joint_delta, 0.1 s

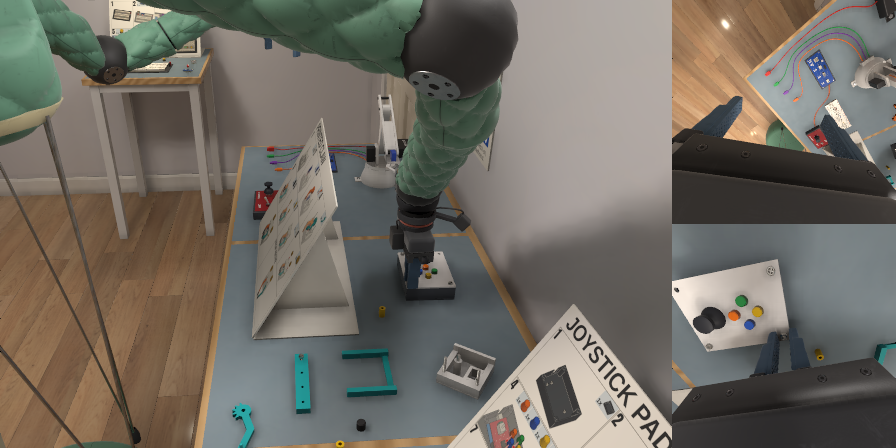R joints 71 66 -116 101 -110 50 -97, 608 -485 847, 0 0 -100, -62 -78 0, 15. L joints 45 18 -24 82 32 -116 22, 906 236 1119, 2 1 -100, 0 -100 -1, 110. Torso joints 934. Base. Camera -167 -1056 1503, 61 62 -49, 71 -70 0

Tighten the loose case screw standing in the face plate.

R512495482497506495241500 L499500500500500501500500 T501 B500500500
